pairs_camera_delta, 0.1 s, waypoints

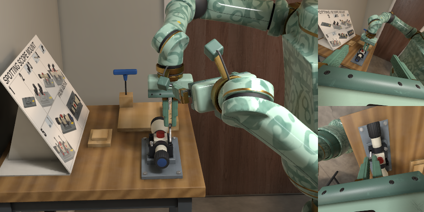R 28 39 1358, 1 93 38, -100 2 -2, 8. L 91 -42 1015, -22 -19 96, 96 -20 18, 110. Base. Camera 666, -1 -93 -37

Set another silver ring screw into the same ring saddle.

R: position x=+0 y=+4 z=+1 rotation rx=-0.1 ry=-0.1 rz=+0.0 grip=-8 | L: position x=+0 y=+0 z=+0 rotation rx=-0.1 ry=-0.1 rz=+0.0 | base forward=+0 left=+0 turn_left=+0.0
